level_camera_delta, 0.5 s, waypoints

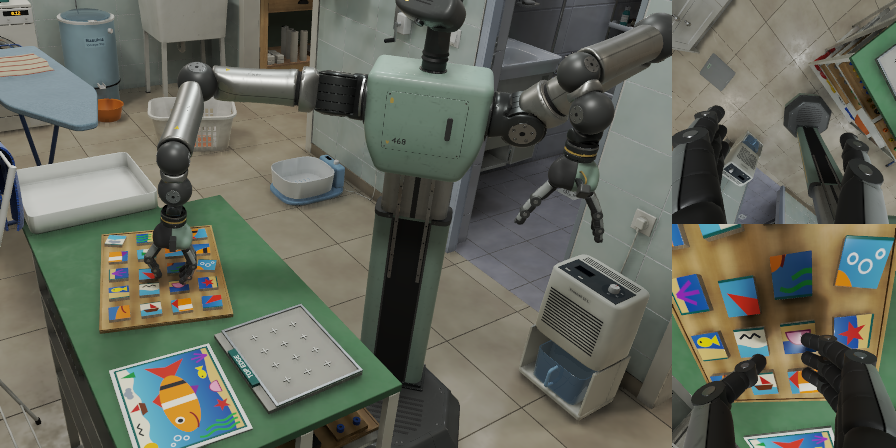R -340 939 1301, -10 100 -1, 97 10 21, 40, tips 0 -30 145, 23 28 146, 0 28 146, -23 28 146. L 492 621 1106, 0 100 0, -98 0 20, 126, tips 0 76 145, 23 -74 147, 0 -74 147, -23 -74 147. Base. Camera 1003, 4 51 86, 100 -7 0

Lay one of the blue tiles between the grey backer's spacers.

R455514496499495502499t500501500i500500500m500500500r500500500 L500500500500500500500 B500500500
